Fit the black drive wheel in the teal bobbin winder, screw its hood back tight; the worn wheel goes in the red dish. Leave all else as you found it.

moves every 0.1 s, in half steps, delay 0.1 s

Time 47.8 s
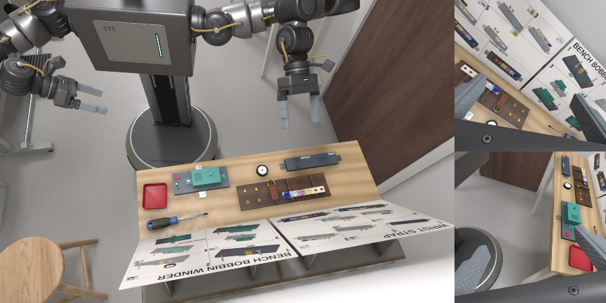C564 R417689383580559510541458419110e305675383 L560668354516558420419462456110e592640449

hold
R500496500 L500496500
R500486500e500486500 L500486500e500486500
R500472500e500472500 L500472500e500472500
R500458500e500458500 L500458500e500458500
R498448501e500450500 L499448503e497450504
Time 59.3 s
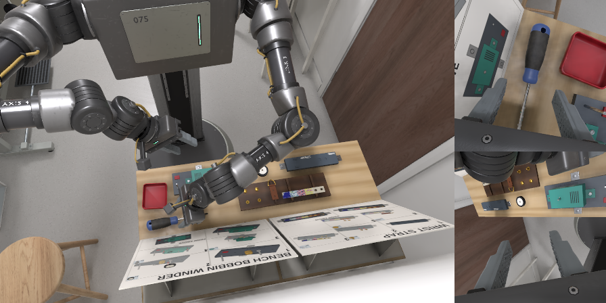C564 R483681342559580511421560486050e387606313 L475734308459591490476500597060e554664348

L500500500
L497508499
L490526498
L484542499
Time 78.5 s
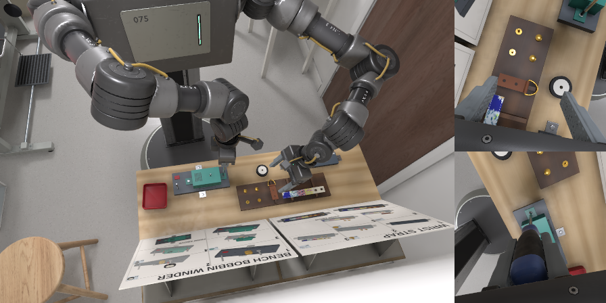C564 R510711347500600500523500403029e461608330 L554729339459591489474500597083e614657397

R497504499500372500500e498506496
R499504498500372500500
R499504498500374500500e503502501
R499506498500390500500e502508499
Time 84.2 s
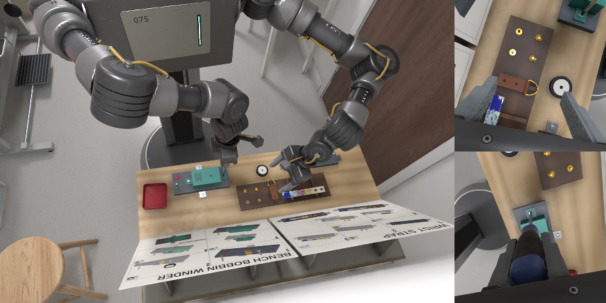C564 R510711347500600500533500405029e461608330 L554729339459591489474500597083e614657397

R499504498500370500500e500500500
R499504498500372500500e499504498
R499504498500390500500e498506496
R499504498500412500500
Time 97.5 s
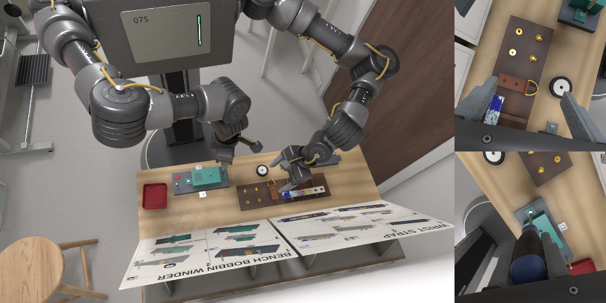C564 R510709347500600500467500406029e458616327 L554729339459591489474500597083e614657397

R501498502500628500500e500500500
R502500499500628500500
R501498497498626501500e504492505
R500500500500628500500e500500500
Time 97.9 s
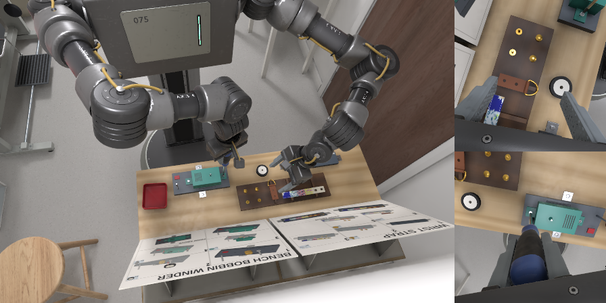C564 R511709347500600500407500464029e458618326 L554729339459591489474500597083e614657397

R499498498500626500500e502488504
R500500500500626500500
R499498498500628500500e500498500
R499500498500628500500e500500500
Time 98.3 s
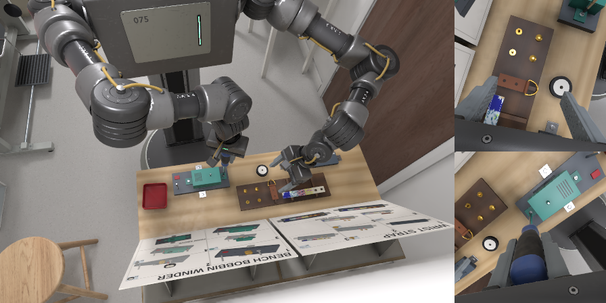C564 R511709347500600500412500547029e458617326 L554729339459591489474500597083e614657397

R498498496500628500500e497494499
R498500501500628500500e500502500
R498500501500624500500e496506495
R498500501500608500500e501494502
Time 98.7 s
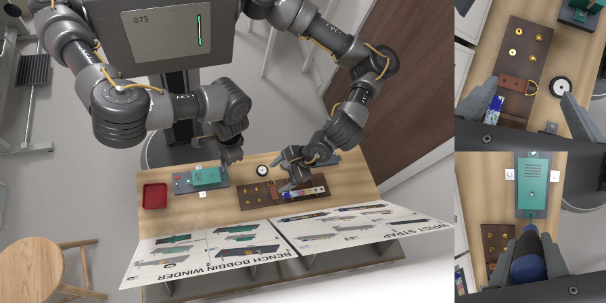C564 R510709346500600500476500597029e458617326 L554729339459591489474500597083e614657397

R497500499500586500500
R497508499500552500500
R498516501500518500500
R500512500500476500500
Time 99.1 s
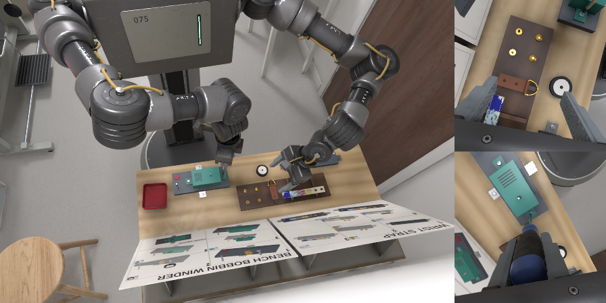C564 R510711346500600500516500599029e458618326 L554729339459591489474500597083e614657397

R500506500500440500500
R500504500500406500500
R501504502500384500500
R501506502500372500500
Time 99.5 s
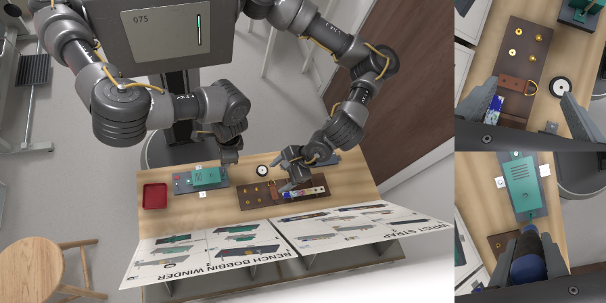C564 R510711346500600500464500593029e459615327 L554729339459591489474500597083e614657397

R501506502500368500500
R501506502500368500500e510470515
R501504502500368500500
R499506503500368500500e508482512
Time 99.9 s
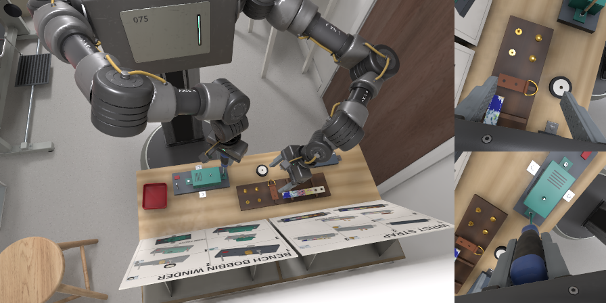C564 R511711346500600500406500533029e460609330 L554729339459591489474500597083e614657397

R499506503500368500500
R498506501500368500500e503502501
R498506501501368502500
R496506502501368502500e497510495
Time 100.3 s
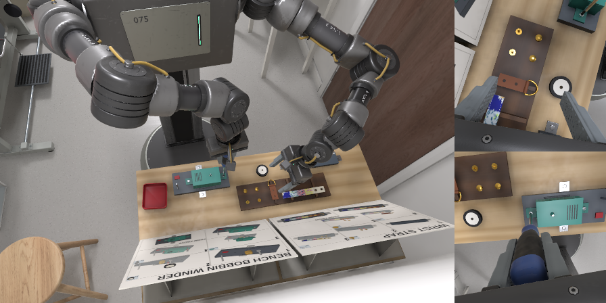C564 R511711347500600500420500440029e461608331 L554729339459591489474500597083e614657397

R496506502501368502500
R496504502502370499500e497510495
R497504499503372501500
R497504499502388499500e497514493
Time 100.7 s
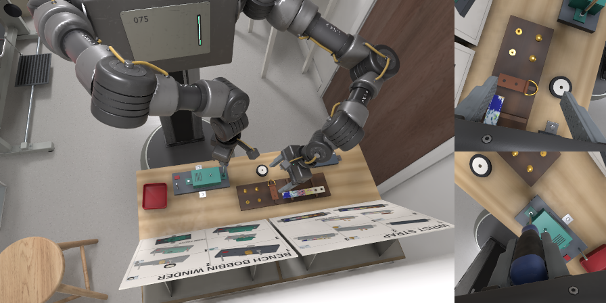C564 R510711347500600500483500402029e461607331 L554729339459591489474500597083e614657397

R497504499500412500500
R498504501500446500500
hold
hold
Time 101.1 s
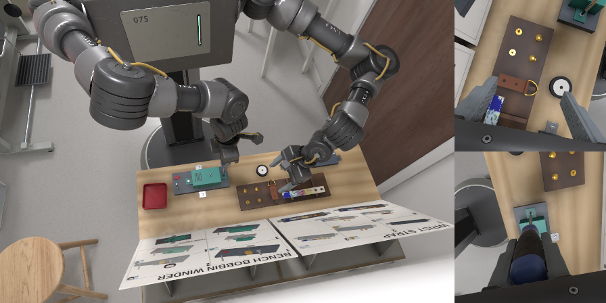C564 R510711347500600500524500403029e461608331 L554729339459591489474500597083e614657397

hold
R497484499500504500500
R497462499500514500500
R500450500500540500500
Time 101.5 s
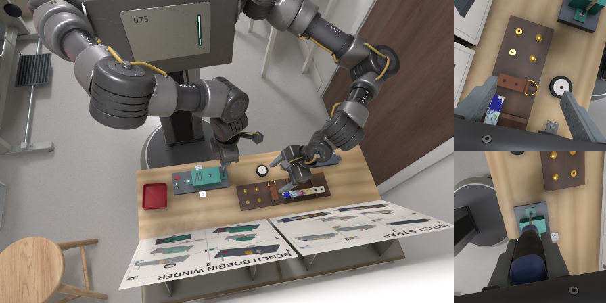C564 R510708347500600500520500402029e460606330 L554729339459591489474500597083e614657397

R499454503500568500500
R496458500501594502500
R488462497501606502500
R477474493500612500500
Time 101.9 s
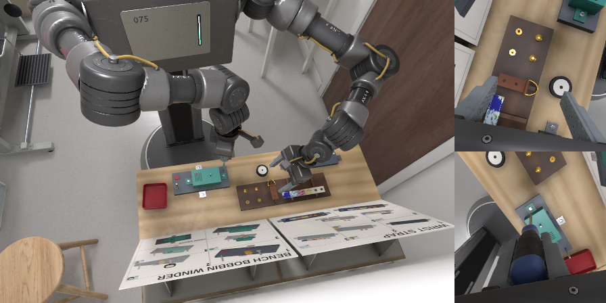C564 R509699347500600500465500406029e456604329 L554729339459591489474500597083e614657397

R465484492500614500500
R455492490500614500500
R451498490500612500500e461496479
R448500489500614500500e460490481
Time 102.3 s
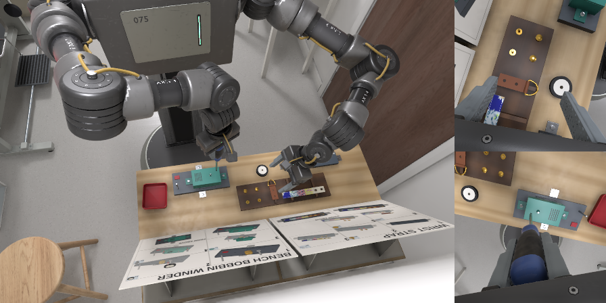C564 R502697345500600500410500457029e449606323 L554729339459591489474500597083e614657397

R449500491501614502500e461488483
R449498491501616502500e462488485
R448500489501614502500e459490484
R448498489500614500500e456500481
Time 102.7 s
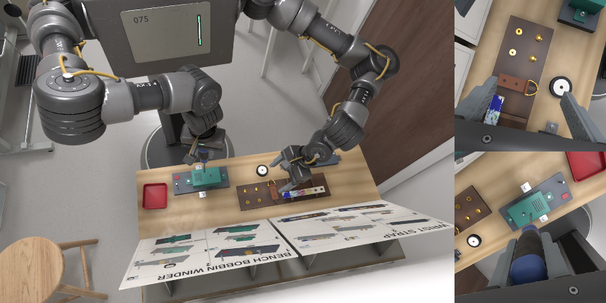C564 R492697343500600500405500532029e441603320 L554729339459591489474500597083e614657397

R448500489500614500500e451510477
R449504491500614500500e457500485
R454510491501614502500e464494489
R468528493501602502500e480510490
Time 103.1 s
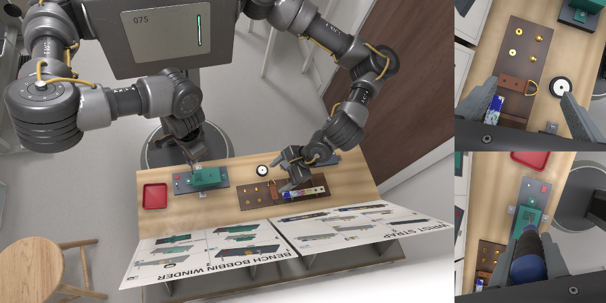C564 R482698341500600500453500588029e432603317 L554729339459591489474500597083e614657397

R483544497500586500500e494534487
R493546499500562500500
R497532499500540500500
R498516501500520500500
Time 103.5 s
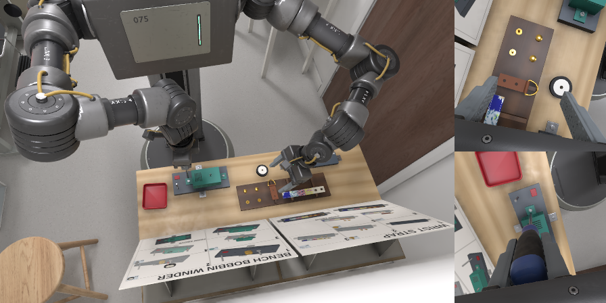C564 R480706341500600500498500600029e432610315 L554729339459591489474500597083e614657397

hold
R500500500
hold
hold
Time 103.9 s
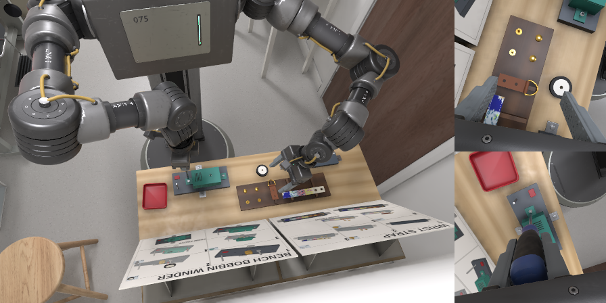C564 R480706341500600500501500600029e432611315 L554729339459591489474500597083e614657397

R500512500
R500526500
R500530500
R500524500500496500500
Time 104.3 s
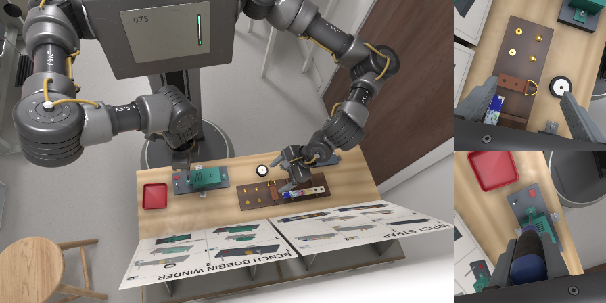C564 R480711341500600500500500600029e432614314 L554729339459591489474500597083e614657397

R500514500500472500500
R501506502500444500500
R498504501500410500500e507490505
R498504501500390500500
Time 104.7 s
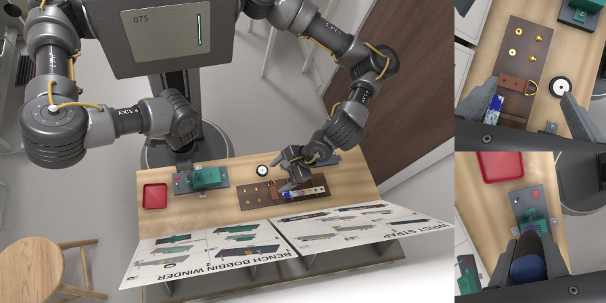C564 R480711341500600500468500595029e433614314 L554729339459591489474500597083e614657397

R498504501500378500500
R499504503498376501500e512486507
R498504501498374501500
R498504501500372500500
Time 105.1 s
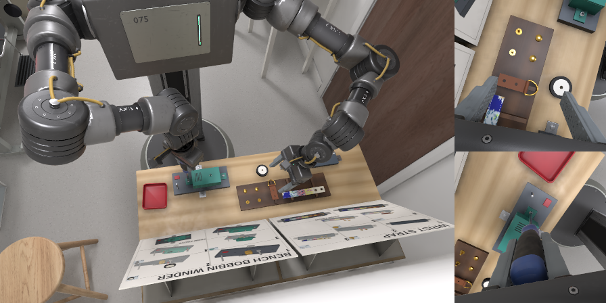C564 R480711341500600500409500541029e434611315 L554729339459591489474500597083e614657397

R500504500501374502500e510484506
R500504500500374500500
R498504501498374501500
R498504501498374501500e511486508
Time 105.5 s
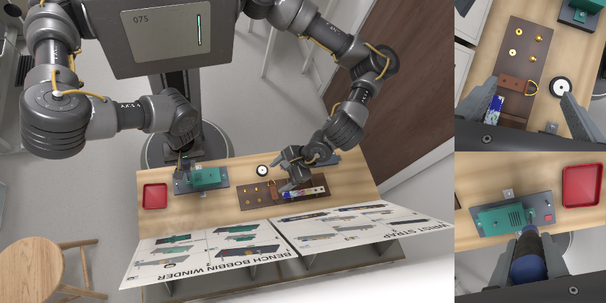C564 R480711341500600500408500460029e435608317 L554729339459591489474500597083e614657397

R497504499500374500500
R497504499500374500500e509484509
R497504499500376500500
R497504499498374501500
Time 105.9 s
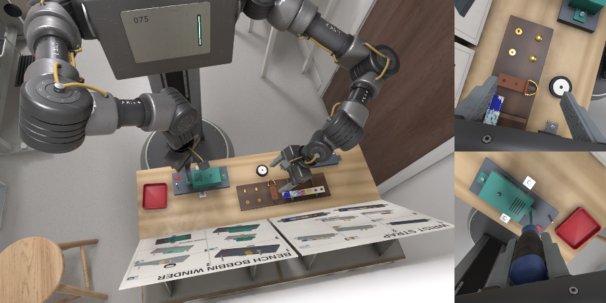C564 R480711341500600500468500405029e437605318 L554729339459591489474500597083e614657397

R499504498498374501500e511484508
R499504498500376500500
R499504498500374500500
R499504498500374500500e511486510
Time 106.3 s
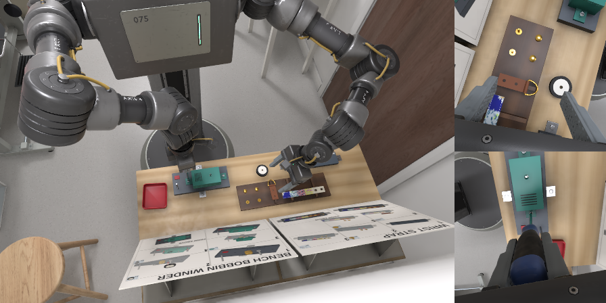C564 R480711341500600500549500413029e438602319 L554729339459591489474500597083e614657397

R499504498500374500500
R499504498500378500500
R500504500500392500500
R500504500500414500500
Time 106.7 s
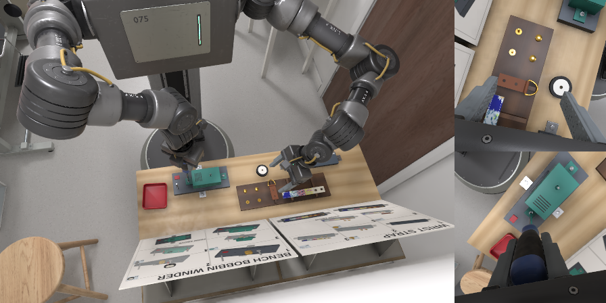C564 R480711341500600500597500474029e439599321 L554729339459591489474500597083e614657397

R500504500500448500500e510494506
hold
hold
hold
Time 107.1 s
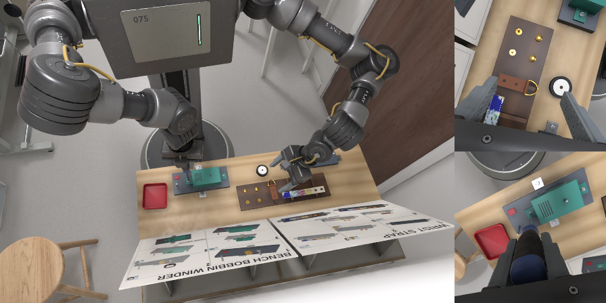C564 R480711341500600500600500496029e440598322 L554729339459591489474500597083e614657397

hold
R500496500
R500488500500504500500
R500488500500528500500
R499492503500558500500
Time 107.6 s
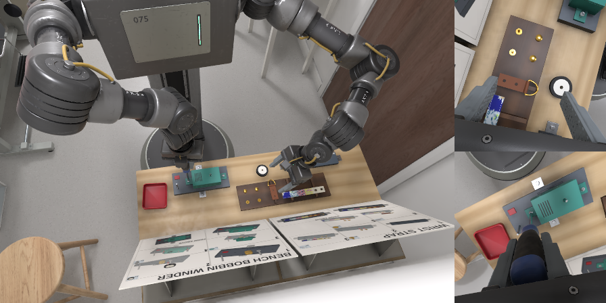C564 R480710341500600500600500490029e440597322 L554729339459591489474500597083e614657397

R499498503500592500500
R498500501500612500500e496510495
R500500500500624500500
R500500500498626501500
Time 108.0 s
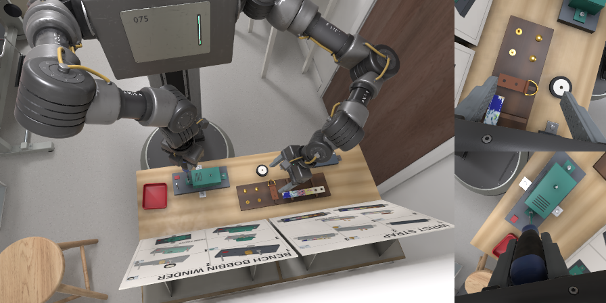C564 R480710341500600500577501437029e438599321 L554729339459591489474500597083e614657397

R501498502497628499500
R501500502499628498500e495514494
R501500502500628500500
R500500500500626500500
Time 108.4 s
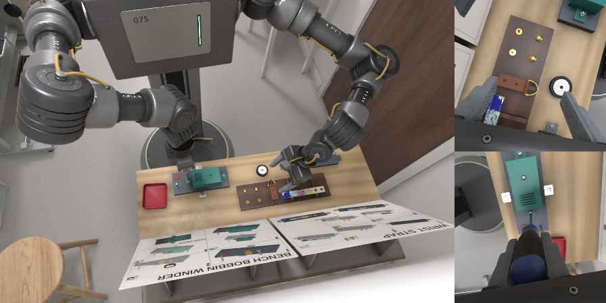C564 R480710341500600500502500400029e437602319 L554729339459591489474500597083e614657397

R501498502500626500500
R500500500500628500500e495514494
R502500499500628500500
R502500499500628500500
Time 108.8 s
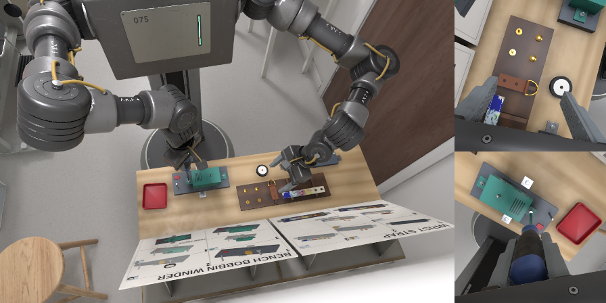C564 R480710341500600500426500432029e436605318 L554729339459591489474500597083e614657397

R502500499500628500500
R499500498498626501500e495512494
R499500498498626501500
R500498500500628500500e496510495
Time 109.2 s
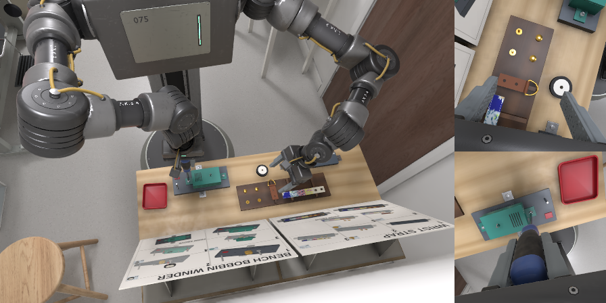C564 R480710341500600500401500511029e435608316 L554729339459591489474500597083e614657397

R500498500500628500500
R499498498500628500500
R497500499500626500500e493514495
R497500499500626500500
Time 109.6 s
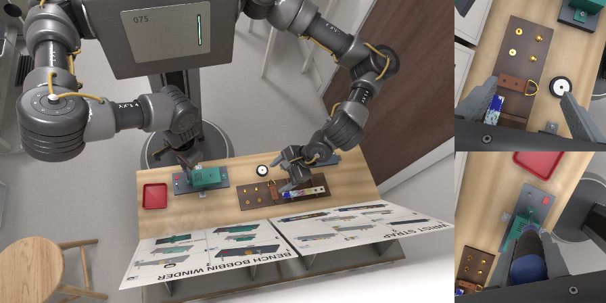C564 R480710341500600500443500582029e433611315 L554729339459591489474500597083e614657397

R498500501500610500500
R500502500500586500500
R500510500500550500500
R500516500500516500500
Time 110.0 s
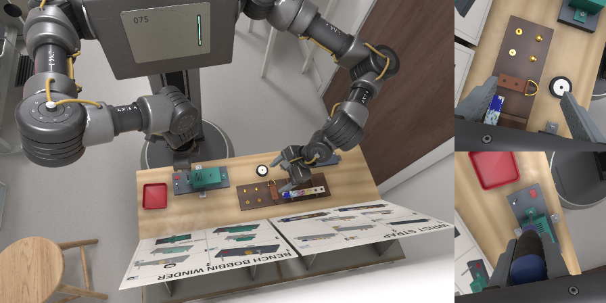C564 R480710341500600500508500600029e433614314 L554729339459591489474500597083e614657397

R500512500500476500500e505500502
R500504500500442500500e504490503
R498504501500408500500
R498504501500386500500
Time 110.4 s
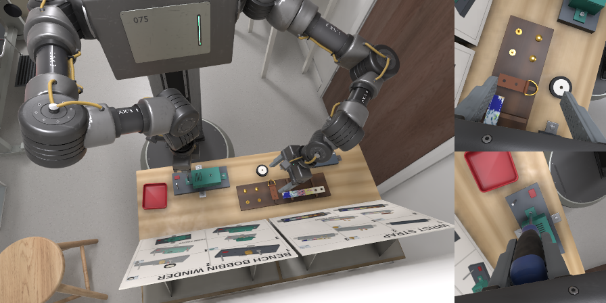C564 R480711341500600500488500599029e433613315 L554729339459591489474500597083e614657397

R498504501500374500500e507484505
R499504503500370500500
R499504503498370501500
R499504503498370501500e510486506
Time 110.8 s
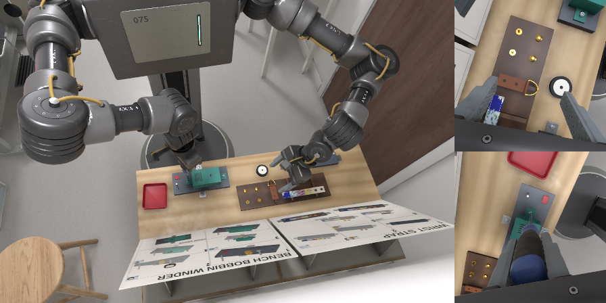C564 R480711341500600500419500558029e434610316 L554729339459591489474500597083e614657397

R498504501501370502500
R497504499501370502500
R497504499500370500500e511484510
R497504499500370500500
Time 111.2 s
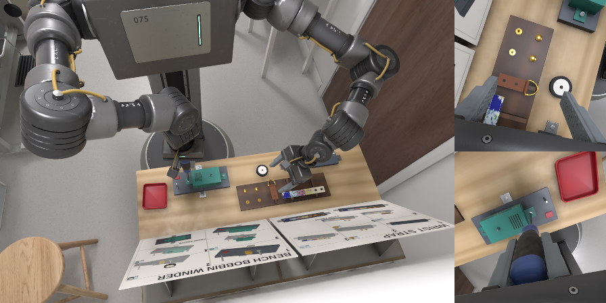C564 R480711341500600500403500477029e435607317 L554729339459591489474500597083e614657397

R497504499498370501500
R497504499498370501500
R497504499500372500500e511486510
R497504499500370500500
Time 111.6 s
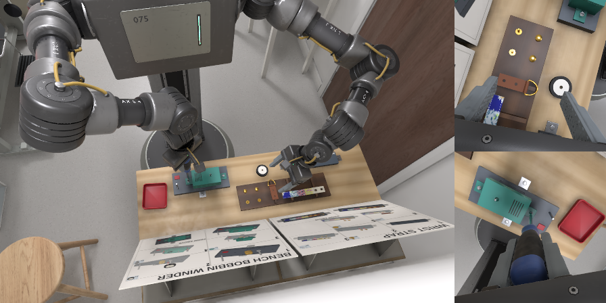C564 R480711341500600500454500411029e437604318 L554729339459591489474500597083e614657397

R497504499498370501500
R499504498498370501500
R499504498500370500500e511486510
R499504498500370500500
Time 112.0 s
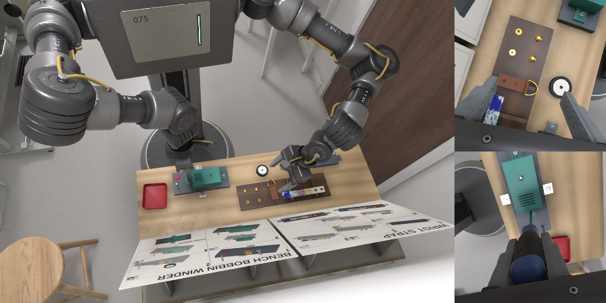C564 R480711341500600500537500407029e438601320 L554729339459591489474500597083e614657397

R499504498500370500500
R499504498500374500500e511488510
R499504498500390500500
R499504498500412500500
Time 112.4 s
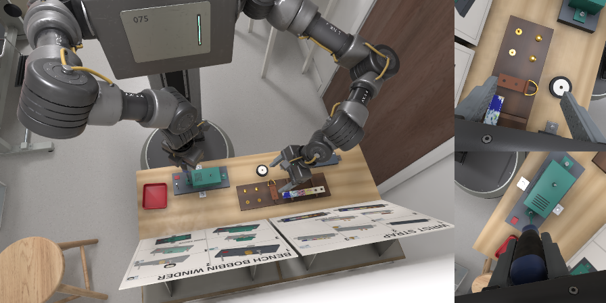C564 R480711341500600500594500465029e440598322 L554729339459591489474500597083e614657397

R500504500500446500500
hold
hold
hold
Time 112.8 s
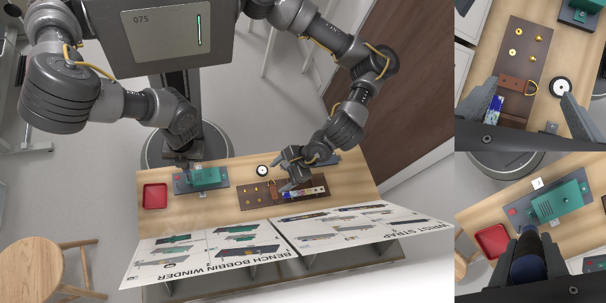C564 R480711341499600500600501496029e441597322 L554729339459591489474500597083e614657397

R500496500
R500488500499504498500
R500488500499528498500
R498492501500558500500e496496500
R498498501500590500500e496504497
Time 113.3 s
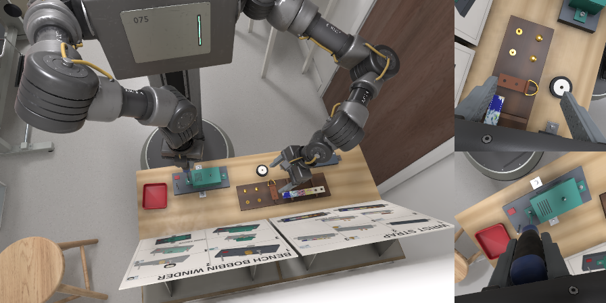C564 R480710341500600500599500485029e439597322 L554729339459591489474500597083e614657397

R498500501500612500500
R501500502500624500500
R501500502500626500500
R501500502500628500500e494512492
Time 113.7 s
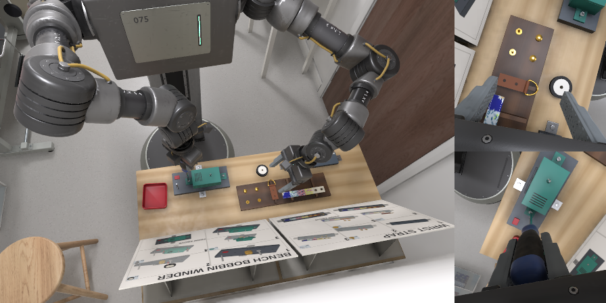C564 R480710341500600500562500422029e438599320 L554729339459591489474500597083e614657397

R501500502500626500500
R501500502500626500500
R501500502500628500500e495514494
R500498500498628501500
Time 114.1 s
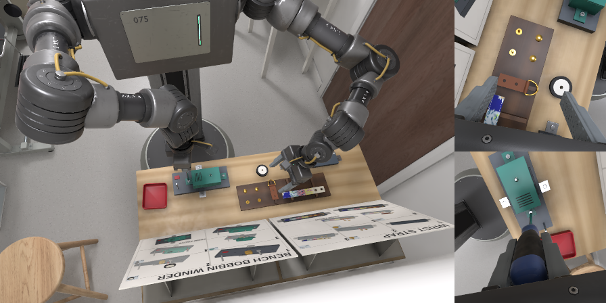C564 R480710342500600500482500402029e437602319 L554729339459591489474500597083e614657397

R500498500498628501500
R502500499500628500500
R502500499499628498500e495514494
R501500497500628500500
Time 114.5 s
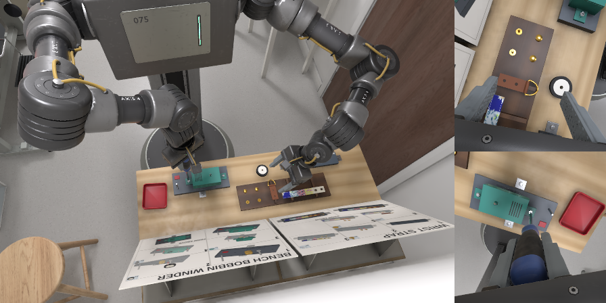C564 R480710341500600500414500450029e436605317 L554729339459591489474500597083e614657397

R499500498500626500500
R500500500500628500500e495514494
R499500498500626500500
R500498500500628500500
